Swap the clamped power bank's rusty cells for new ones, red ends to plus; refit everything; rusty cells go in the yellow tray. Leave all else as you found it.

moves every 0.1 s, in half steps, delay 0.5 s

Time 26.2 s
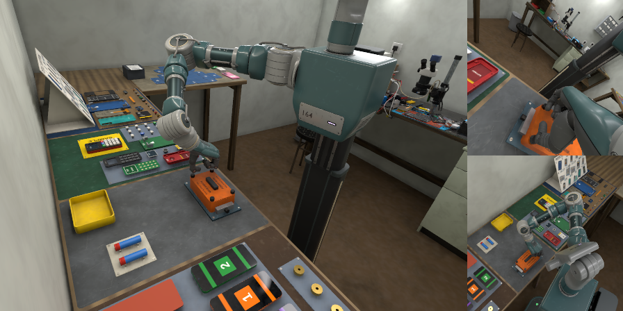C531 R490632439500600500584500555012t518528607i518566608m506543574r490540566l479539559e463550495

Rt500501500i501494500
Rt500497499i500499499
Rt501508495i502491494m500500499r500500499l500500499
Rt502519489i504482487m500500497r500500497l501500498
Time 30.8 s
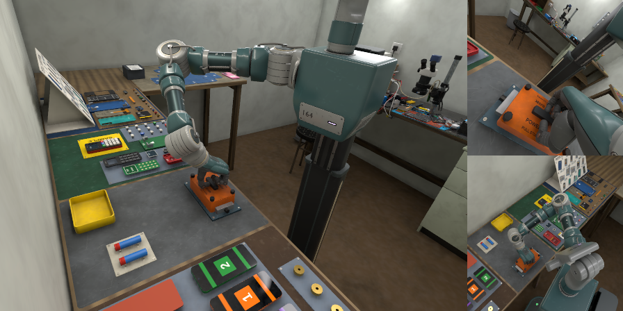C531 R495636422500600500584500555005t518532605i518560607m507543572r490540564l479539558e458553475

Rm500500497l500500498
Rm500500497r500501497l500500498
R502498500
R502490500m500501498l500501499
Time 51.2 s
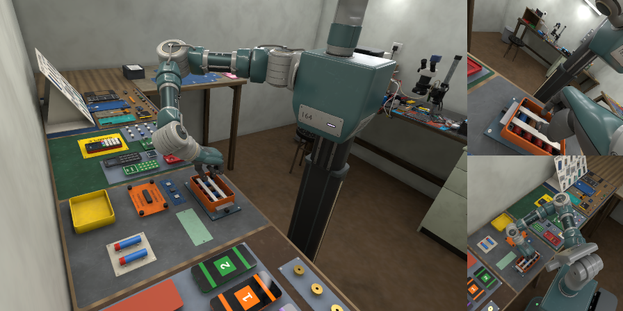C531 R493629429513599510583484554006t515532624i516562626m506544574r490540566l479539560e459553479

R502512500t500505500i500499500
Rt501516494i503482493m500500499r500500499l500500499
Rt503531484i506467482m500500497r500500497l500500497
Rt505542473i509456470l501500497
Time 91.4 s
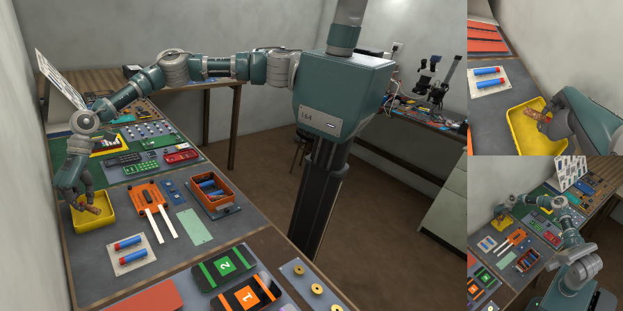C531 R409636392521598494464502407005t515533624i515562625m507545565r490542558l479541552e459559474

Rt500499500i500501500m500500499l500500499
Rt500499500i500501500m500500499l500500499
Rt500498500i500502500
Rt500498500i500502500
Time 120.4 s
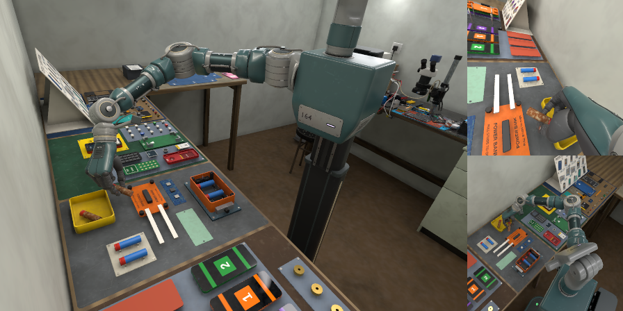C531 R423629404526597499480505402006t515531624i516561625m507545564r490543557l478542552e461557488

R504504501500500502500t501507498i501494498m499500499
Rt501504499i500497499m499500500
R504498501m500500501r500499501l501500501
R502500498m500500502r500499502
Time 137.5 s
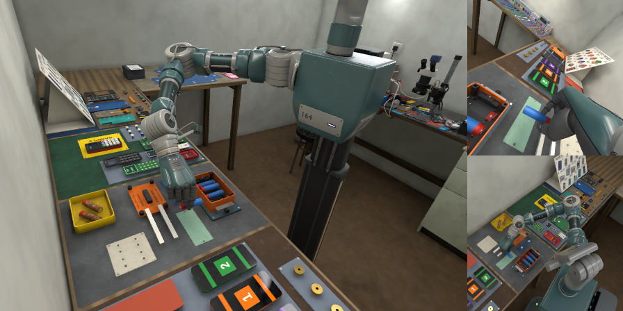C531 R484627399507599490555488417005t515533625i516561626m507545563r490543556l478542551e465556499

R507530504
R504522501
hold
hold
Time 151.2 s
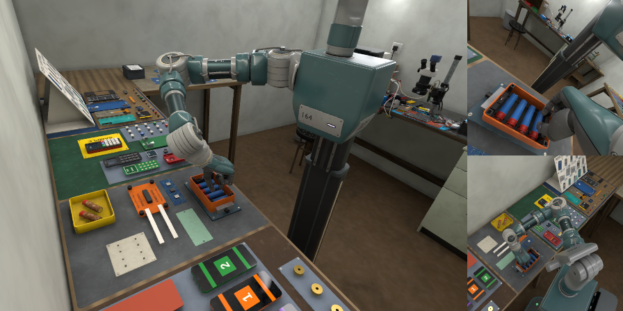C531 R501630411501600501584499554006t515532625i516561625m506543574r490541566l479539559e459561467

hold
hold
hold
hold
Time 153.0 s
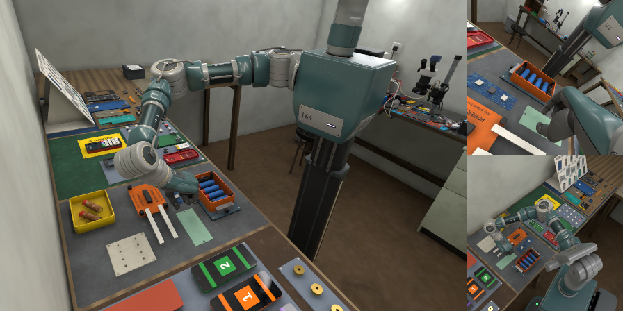C531 R471632393503600507585494552009t515530625i515564625m506544574r490541566l479539559e460562448

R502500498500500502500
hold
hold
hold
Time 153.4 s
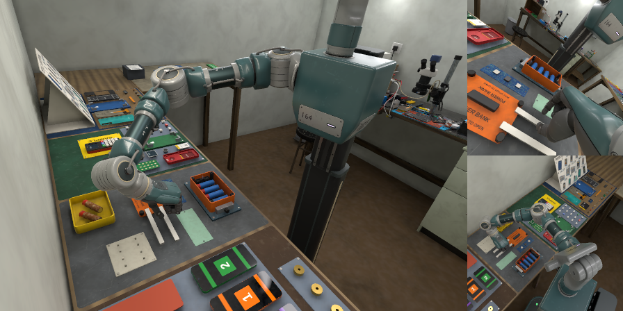C531 R465638391503600509585493552009t515530625i515564625m506544574r490541566l479539559e462565444

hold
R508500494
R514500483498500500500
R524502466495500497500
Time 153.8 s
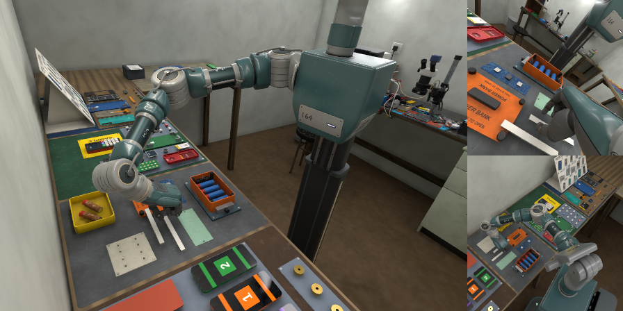C531 R465638391502600508585494552009t515530625i515564625m506544574r490541566l479539559e462565444

R531504456493500496500
R529504462493500496500
R520502474
hold
R505498497
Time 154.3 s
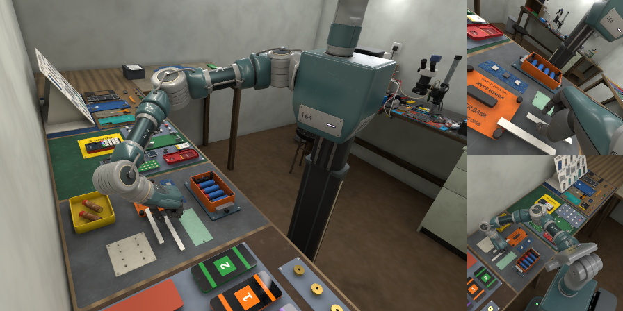C531 R467639388503600507585494552009t515530625i515564625m506544574r490541566l479539559e463566442

hold
hold
hold
hold
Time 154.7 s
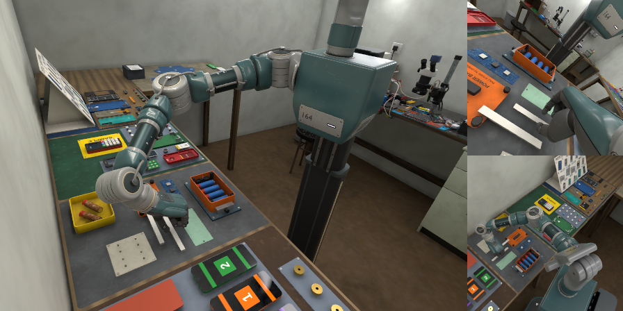C531 R471639381505600504585494552009t515530625i515564625m506544574r490541566l479539559e464567438

hold
R502486500
R502472500
R502462498
R504466501
R504478501
hold
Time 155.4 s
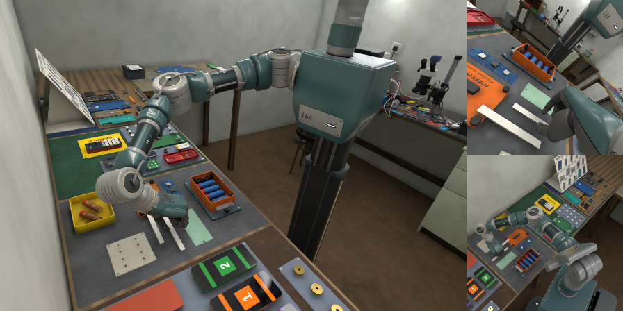C531 R471639381505600504585494552009t515530625i515564625m506544574r490541566l479539559e464567438

hold
hold
Rt500498500i500503501
Rt500490501i499513502
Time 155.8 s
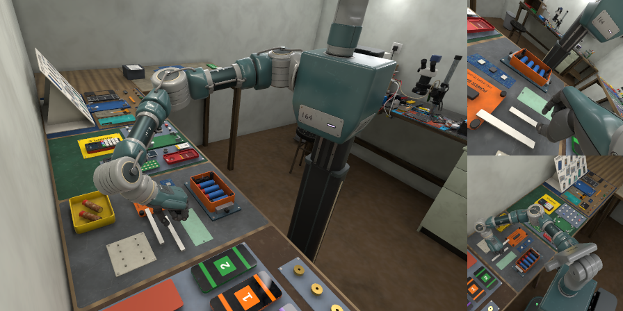C531 R471632381504600503585494552009t515530625i515564625m506544574r490541566l479539559e463564439

Rt500475502i499527502
Rt500466499i500534498
Rt500469497i501527496
hold
hold
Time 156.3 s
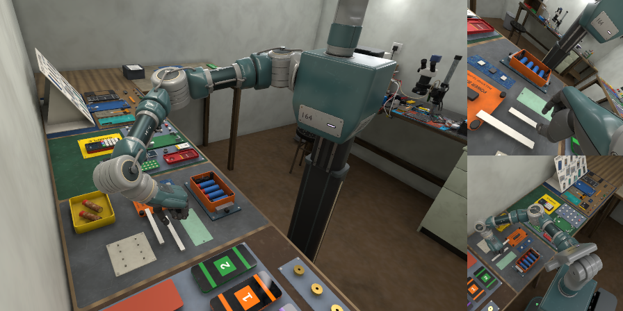C531 R471632381505600504585494552014t515527625i515569627m506544574r490541566l479539559e463564439

hold
hold
R502498500
hold
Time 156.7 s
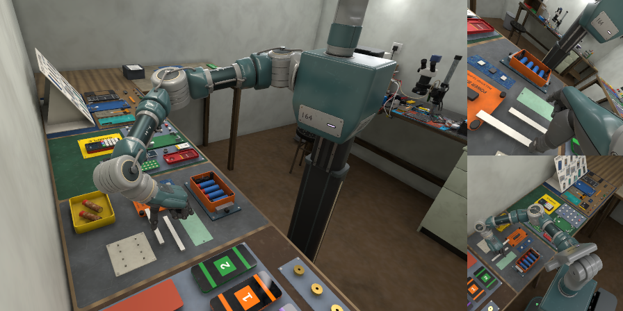C531 R471632381505600504585494552069t515490624i515604624m506543574r490541566l479539559e463564439

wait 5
Rt500506502i499493502
Rt500512502i499488502
R504502501t500515500i500484498
R504504501i500489495
R504506499498500502500t500507494i500490488e500496500
R504506499497500503500t500509489i501489485
R502508500t501511484i502490488
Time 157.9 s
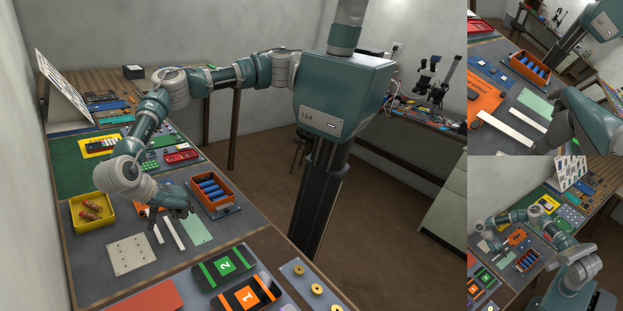C531 R471632381505600504585494552066t515491624i515601625m506543574r490541566l479539559e463564439

R502512500497500503500t501510488i502490495
R504514499497500503500t501511493i501491499
R504516501497500503500t501510498i500495500
R504518501499500504500t501509499i500495500
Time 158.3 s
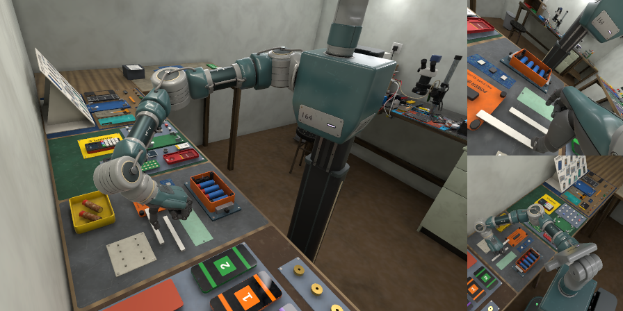C531 R471633381504600502585496552038t515509619i515580613m506543574r490541566l479539559e463563439

R504518501499500504500t500503498i501494497m500500499r500500499l500500499
R504516499t499495500i500498500m499500500r500499500l500499500
R502514498t500499500
R502512500t501502501m500500501l500500501
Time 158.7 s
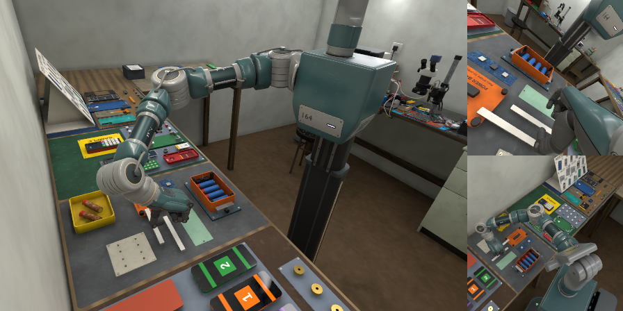C531 R471636381502600501585498552021t516521607i517569608m506543574r490541566l479539559e463564440

R502510500t501504500
R504508501t500505498i501494497m500500499r500501499l500501499
R504506501t501514494i503486493m500500497r500500497l501500497
Rt500502500i500498500m500501500r499500500l501500500
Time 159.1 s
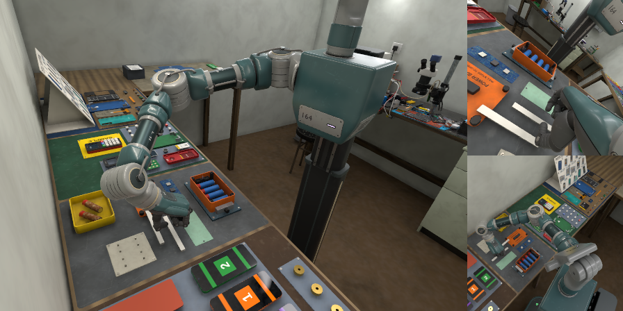C531 R471640381500600500585500552016t516523606i518565607m506543574r490540566l479539559e463566439

R502502500t500496502i499506503m500500502r500500501l500500501
Rt500493503m500500502
hold
hold
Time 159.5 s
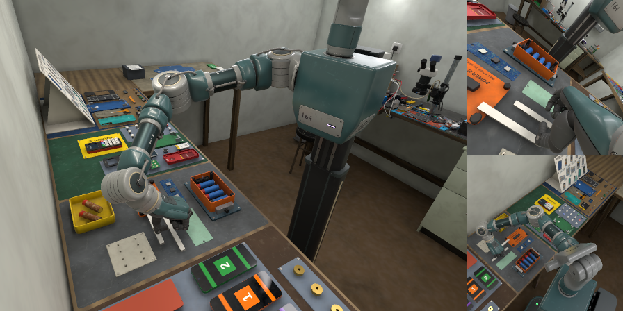C531 R471642381500600500585500552005t517532604i519559605m506543573r490540565l479539558e464567439

hold
hold
hold
hold
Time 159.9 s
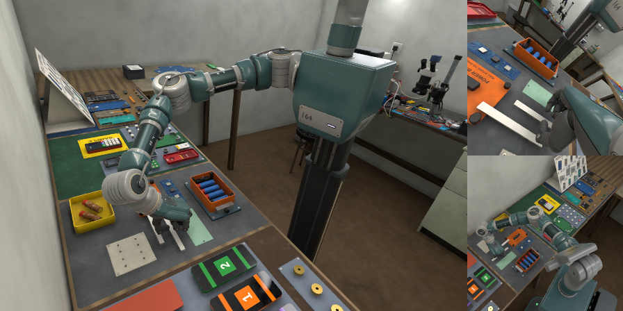C531 R471643381500600500585500552011t518529606i518565608m506543574r490540566l479539559e464567439

R502506500
R504514501
R504522501
R504522501t500503500i500497500
R504520501t500505500i500495500
R504514501
Ri501495500
R504508501t500502500i501495500
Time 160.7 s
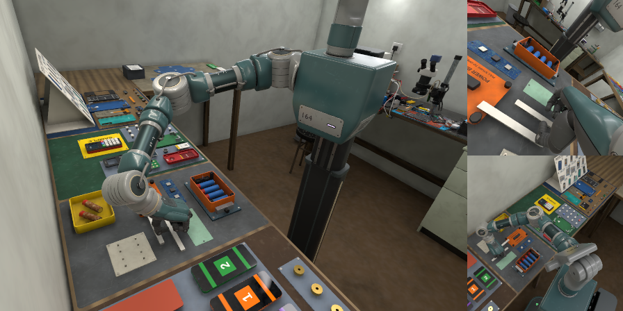C531 R471644381500600500585500552011t518528606i518565608m506543574r490540566l479539559e464569439

Rt500503500i501495500
Rt500504500i500495500
Ri500495500
Rt500501500i500498499
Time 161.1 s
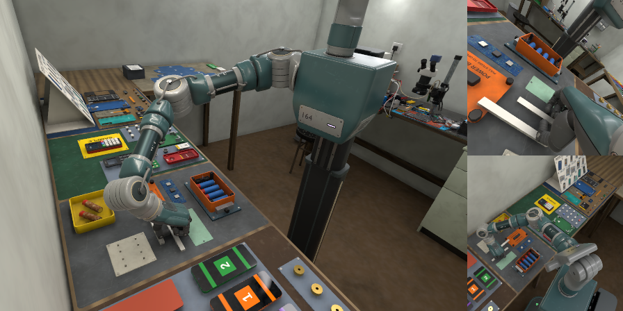C531 R471647381499600500585501552006t518532606i518561608m506543574r490540566l479539559e465570438

Rt500503498i501496497m500500498r500500498l500500498
Rm500500497r500500497
Rm500500497l501500497
Rt500503498i501495497m500500497r500500497
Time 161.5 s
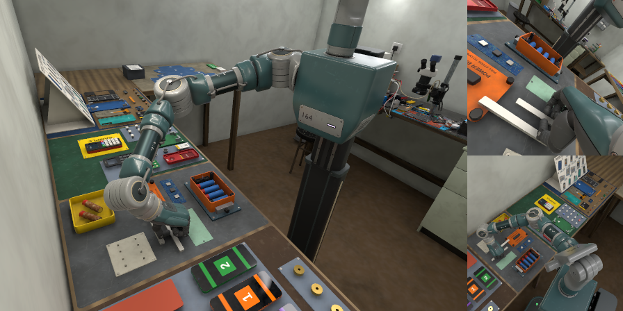C531 R471647381499600500585501552002t518533606i519556608m506543574r490540566l479539559e465570438

Rt500504498i501494497m500500497r500500497l501501498
Ri501494496m500500497l500500498
Rt500505498i501493496m500500497r500500497l500500498
R506498501
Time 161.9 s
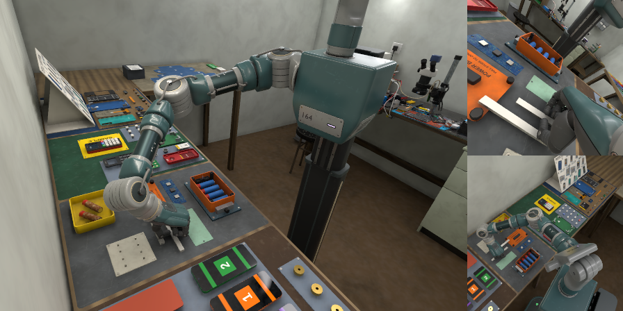C531 R471648381500600500585500552001t518534606i519557608m506543571r491540563l479539557e465570438

R506492501m500500497r499501497l500501498
R504480501
R502468500
R501458504m500501498r500501499l500501498
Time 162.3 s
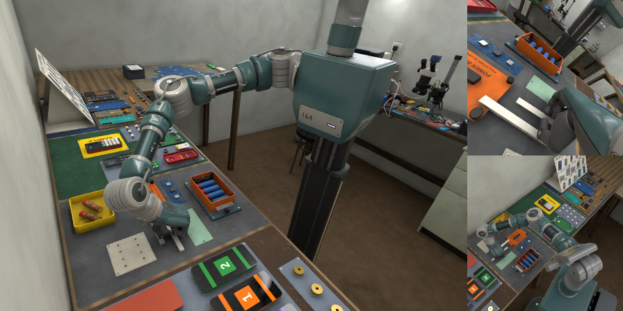C531 R471648381499600500585500552001t518534606i518557608m506544568r491540560l479540554e465570438

R497454512502498500500
R486466527503492503500
R476486542505488503500t500505497m500501499r500502499
R476506544507490504500
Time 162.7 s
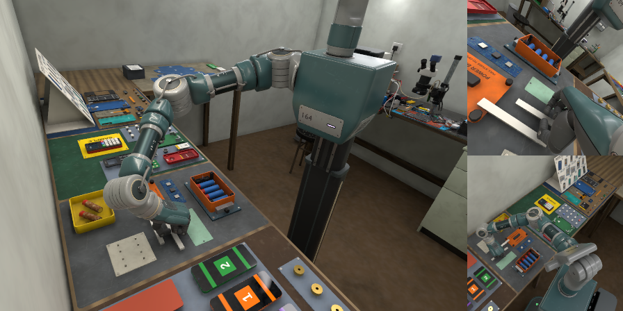C531 R471644381500600500585500552001t518534607i518556608m506544565r490541557l478541552e464568439

R482518533505492503500
R492532519
R498540508502498502500
R503536503
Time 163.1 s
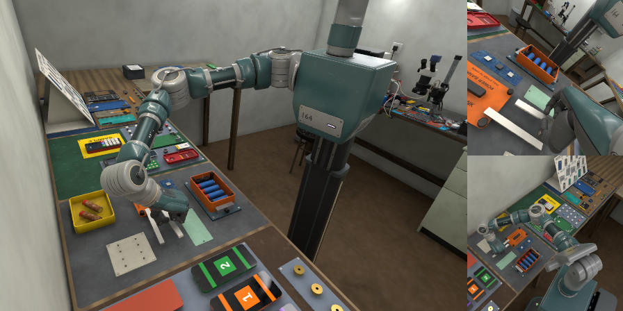C531 R467638387498600503582500557002t518534607i518556608m506545563r490543556l478541551e462564443

R504524501t500504497i501495497
R502508500t500501499i500498499
R502502500t500499500i500501500
Rt500498500
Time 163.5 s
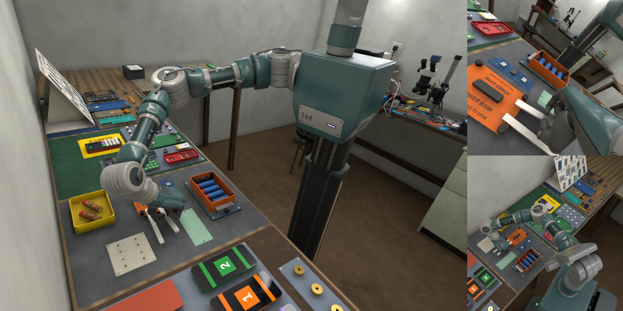C531 R465645391497600505581500559002t518534607i518556608m506545563r490543556l478541551e462566444

Rt500497501i500502500
Rt500497501i499503500
R504496501t500494501i499507500m500499502r500499501l500499501
R502488500t500492501i499507500m500499505r500499502
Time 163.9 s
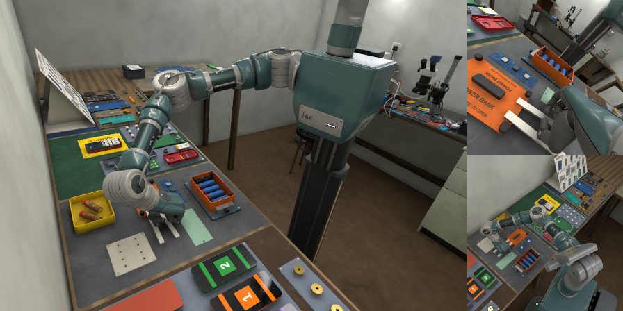C531 R465646391496600505580500559002t518534606i518557608m506545563r490543556l478541551e462568444

R502476498m500500506r500498506l500499504
R502456498t500499500m500500506r500499504
R504444501t500503499m500500506r500499507l501499506
R502450500m500499505
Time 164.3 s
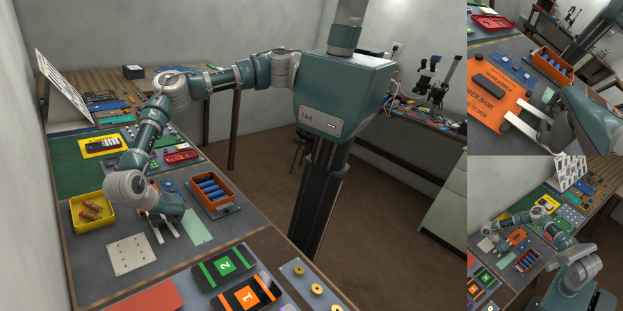C531 R465647391496600505580500559008t518530607i518561608m506545563r490543556l478541551e462568444

R504466501r500499503l501499504
R502482500t500501500r500500501
Rr500500501
hold
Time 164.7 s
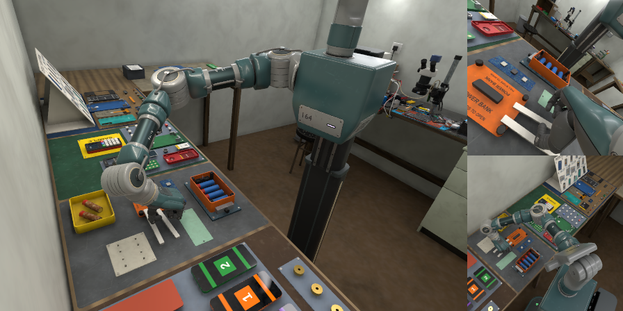C531 R465638391496600505580500559014t518527607i517566608m506544572r490541564l478539557e461564445

hold
Rt500500501i500501502
Rt500494509i498509511
Rt501479517i497523517
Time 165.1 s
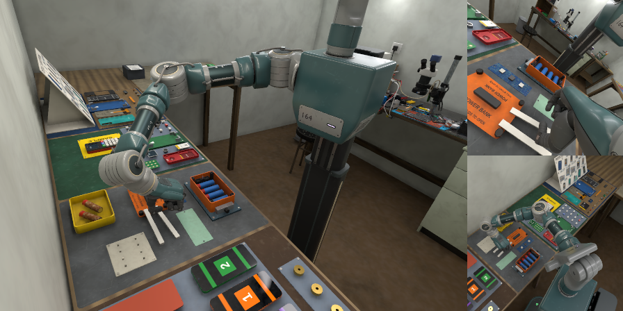C531 R465634391496600505581500559012t518528606i517566608m506544574r490540566l479539559e461562446

Rt500469515i498531512
Rt498468506i500524504
Rt497480500i501515499
hold
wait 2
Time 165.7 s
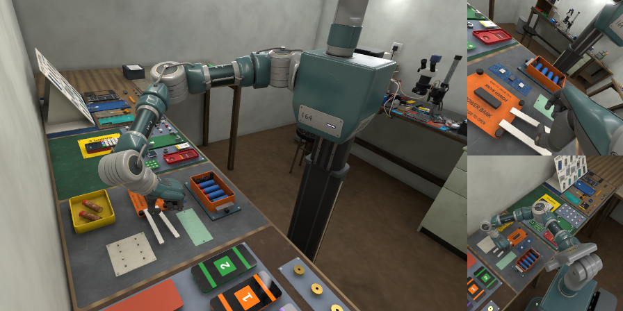C531 R465634391496600505581500559035t518514621i514585624m506544574r490540566l479539560e461562446

Rt500505501i500495501
Rt500511501i500489501
Rt500515501i500489500
R502498498500498498500t500513500i500493499
R502498498502498498500t500512500i500492499
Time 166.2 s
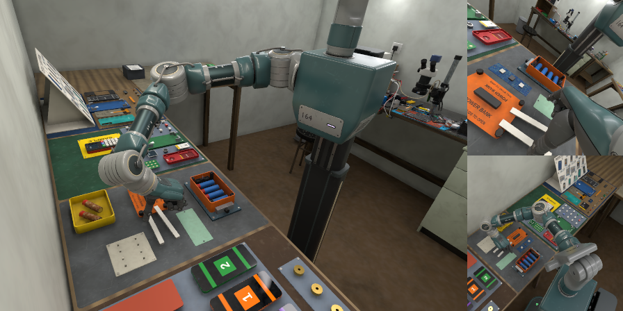C531 R465634391496600505580500559071t515488623i515604624m506544574r490540566l479539560e461562446

R502498500502498498500t500513500i500488500
R500498500502498498500t500513500i500488500
R500498500503498497500t500511500i500488500
Rt500509500i500488500
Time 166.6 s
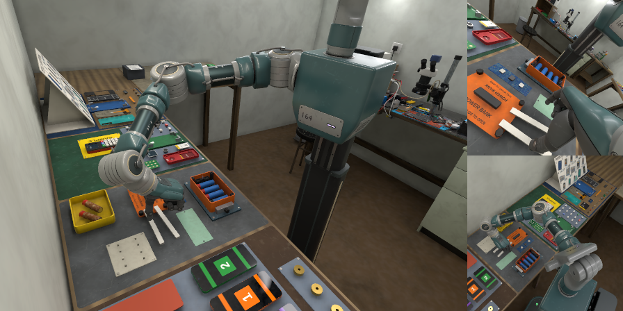C531 R465634391497600505580500560049t516503624i515590625m506544574r490540566l479539560e461562446

R502498498502498498500t500508500i500488500
R500500500500498498500t500508500i500495500
R500502500500498498500t500503500i500496500
R502502500502498498500i500499500
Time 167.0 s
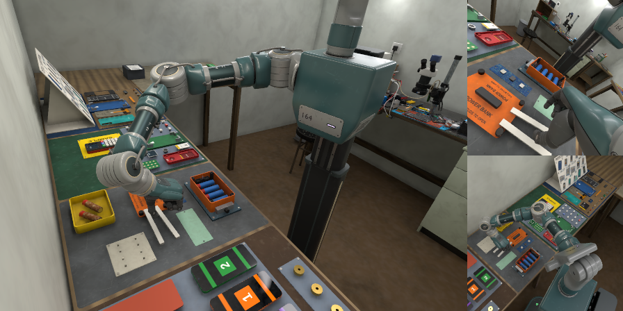C531 R465634391499600507579497561026t515518624i515576625m506544574r490540566l479539560e461562445

R502502498t500506498i501491498m500500499r500500499l500500499
R502504500t500502500i500499500m500500501r499500500l500501500
R502508500500500500500t500505499i500495499m499500500
R504510501t499499501i499503501m500500501l500500501
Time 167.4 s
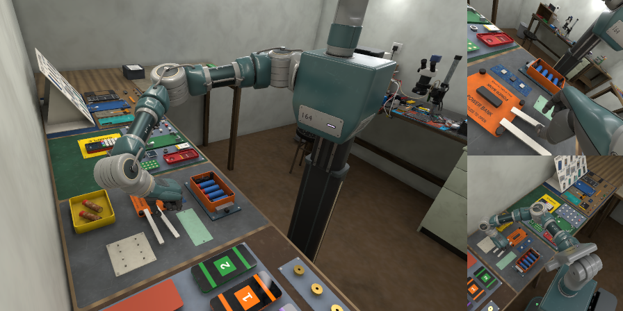C531 R464634391500600508578495562013t515527625i515566626m506544574r490540566l479539560e461563444

R504510501
R504508501r501500500
R502508500
R502506500
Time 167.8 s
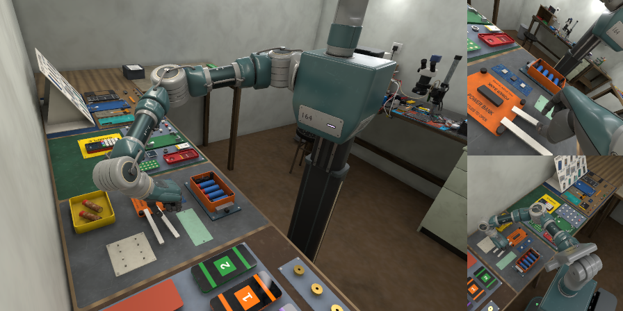C531 R464636391501600509578494562007t515530624i516562625m506543574r490540566l479539559e462564443

R502504500
hold
R504500499
hold
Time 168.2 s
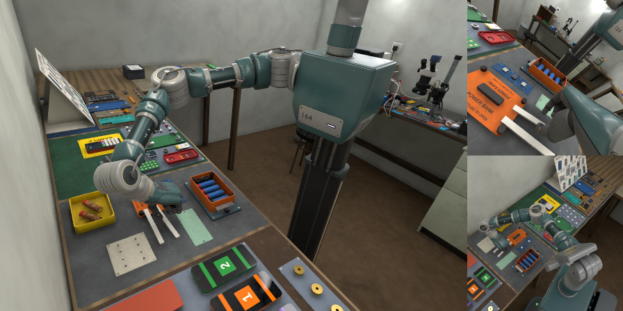C531 R464638391501600509578494562009t515529625i515564626m506544575r490540566l478539560e462565442

hold
hold
hold
hold
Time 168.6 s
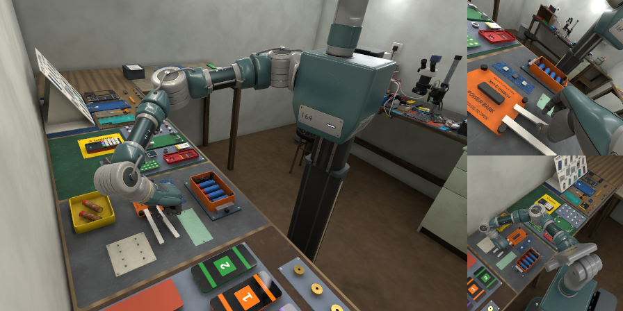C531 R464638391501600509578494562009t515529625i515564626m506544575r490540566l479539560e462565442

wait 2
R502512500
R502524500t500504500i500496500
R504528501t500506500i500494500
R504522501t500506500i501494500
R504512501t500506500i501494500
Rt500502499i500497499
Rt500506498i501492497m500500499r500500499l500500499
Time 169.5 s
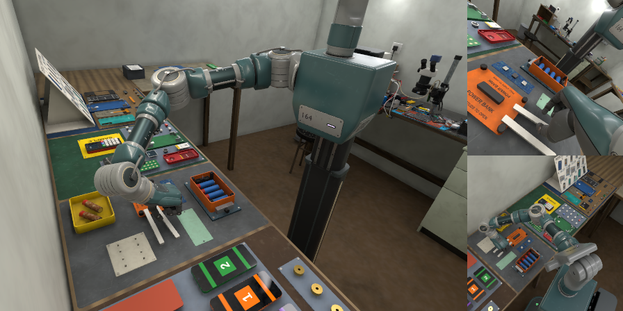C531 R464640391501600508578494562009t515529625i515564626m506544575r490540566l479539560e463566441

Rt501512496i502487495m500500497r500500497l501500497
Rt502515495i503485495
Rm500500497r500500497l501501497
Rt501515495i502486495m500500497r500500497l501500497
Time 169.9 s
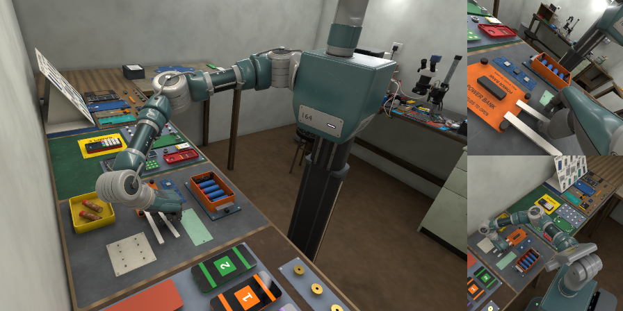C531 R464643391501600508578494562001t515535625i516559627m506544575r490540566l479539560e463568441

Rm500500497l500500498
Rm500500497r499500497l500500498
hold
R504502501m500500497r500501497l500501498
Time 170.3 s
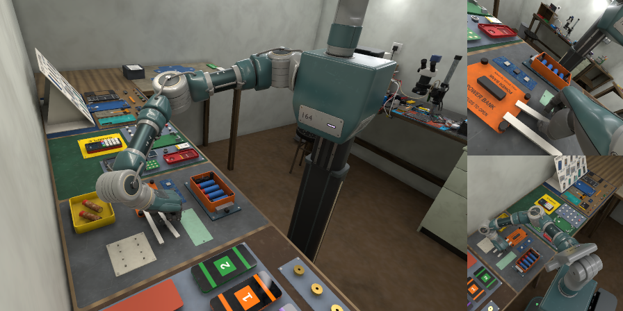C531 R464643391500600508578494562000t515535624i517557626m507544571r491540563l479539557e463568441

R504492501
R506480501500500498500m500500497r500501498l500501498
R509462506498504498500e491480512
R519450515497508497500t502515495m500501498r499501499e486468536
R538444531495512497500e481470563
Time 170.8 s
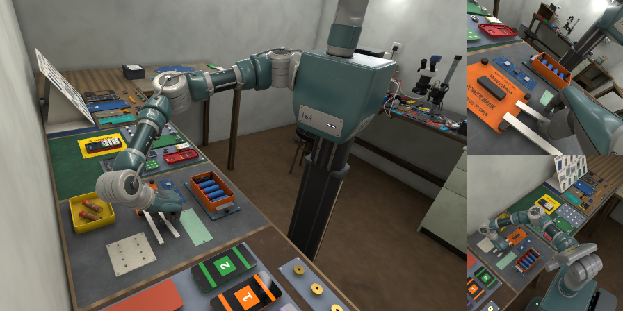C531 R464643391500600508578494562000t515535624i516557626m507544567r490540559l479540554e463568441

R554448549493516494500e481478582
R565464564497512493500m500500499r500501499l500501499
R572484572501506494500
R575496575504500493500
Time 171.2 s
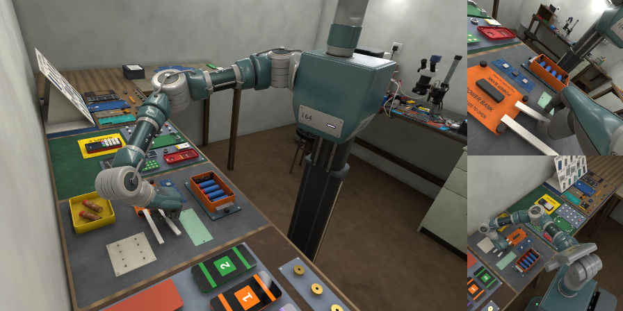C531 R465638391502600508579494561000t515535624i516557626m507544564r490541557l478541552e461564444

R573498576504500493500
R569498575503500495500
R566498572503500495500
R555504558
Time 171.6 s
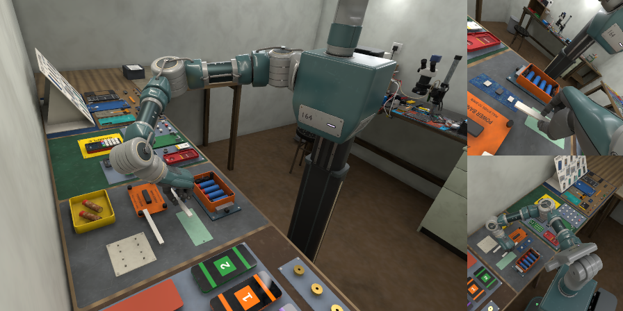C531 R476630402505600504584493554001t515535624i516557626m507545563r490542556l478542551e458560461

R538510539503500497500
R522518519
R510522509
R505516503
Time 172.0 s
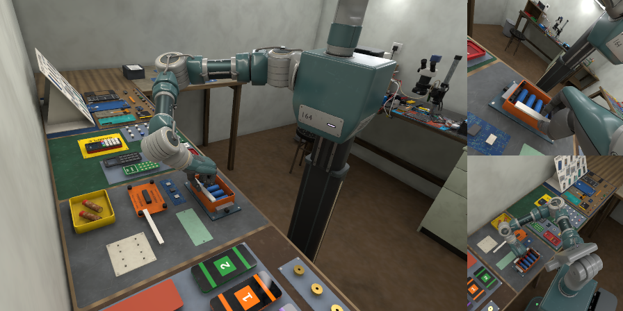C531 R491630417509599506583489554001t515535624i516557626m507545563r490543556l478542551e459561475

hold
hold
hold
hold
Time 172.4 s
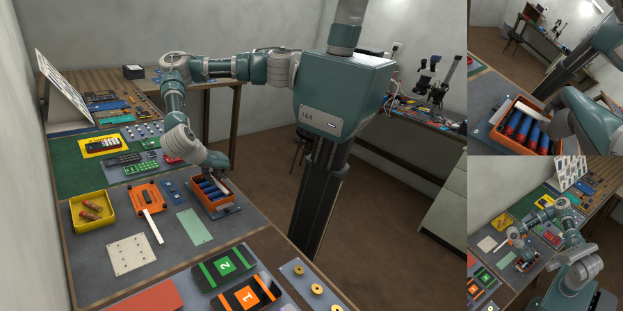C531 R497632425511599508583487554001t515535624i516557626m507545563r490543556l478542551e460562478

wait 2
R504504501500504500500
R504508501502508500500
R504514501
R504514501500504502500
R502510498
